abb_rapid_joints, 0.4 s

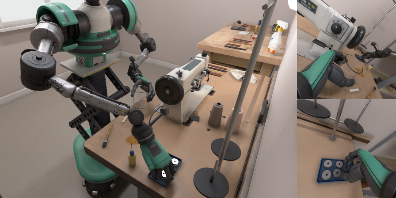R joints 82 50 -98 76 50 -42 76, 645 -300 20, 6 16 -98, 92 -39 -1, 31, tips 15 25 125, 23 70 125, 6 73 124, -10 42 63, -22 40 57. L joints 16 46 -69 129 -49 -43 158, 358 -39 91, 33 -90 -30, -94 -34 0, 63, tips 17 -5 124, 20 -82 125, 4 -84 125, -13 -83 121, -28 -80 109. Torso joints 238. Camera 830 -685 585, -46 70 -54, 83 56 2
T_ROB_R: MoveAbsJ [81.7,49.6,-98.1,76.3,49.7,-42.2,75.9], vmax, fine, tool0;
T_ROB_R: g_MoveTo 31.3;
T_ROB_R: Set_thumb [15.0,25.2,124.5];
T_ROB_R: Set_index [23.3,69.9,124.8];
T_ROB_R: Set_middle [6.2,72.9,124.5];
T_ROB_R: Set_ring [-10.2,41.5,62.7];
T_ROB_R: Set_little [-22.2,40.2,57.0];
T_ROB_L: MoveAbsJ [16.1,46.3,-69.3,129.0,-49.4,-42.7,158.0], vmax, fine, tool0;
T_ROB_L: g_MoveTo 63.4;
T_ROB_L: Set_thumb [16.5,-4.7,124.3];
T_ROB_L: Set_index [20.5,-82.3,125.3];
T_ROB_L: Set_middle [4.0,-83.8,125.2];
T_ROB_L: Set_ring [-12.5,-82.9,121.4];
T_ROB_L: Set_little [-27.8,-79.8,109.2];
Set_torso [238.0];

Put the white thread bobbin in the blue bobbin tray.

T_ROB_R: MoveAbsJ [84.1,51.7,-96.8,79.6,52.1,-45.5,73.6], vmax, fine, tool0;
T_ROB_R: g_MoveTo 30.7;
T_ROB_R: Set_thumb [14.8,25.4,124.5];
T_ROB_R: Set_index [24.2,69.3,125.8];
T_ROB_R: Set_middle [6.2,72.4,126.3];
T_ROB_R: Set_ring [-10.2,41.5,65.1];
T_ROB_R: Set_little [-21.6,39.1,58.9];
T_ROB_L: MoveAbsJ [16.1,46.4,-69.3,129.1,-49.5,-42.7,158.0], vmax, fine, tool0;
T_ROB_L: g_MoveTo 49.0;
T_ROB_L: Set_thumb [15.5,-21.7,124.3];
T_ROB_L: Set_index [20.9,-73.2,124.6];
T_ROB_L: Set_middle [4.2,-78.9,124.5];
T_ROB_L: Set_ring [-12.3,-79.1,121.5];
T_ROB_L: Set_little [-27.7,-79.7,109.2];
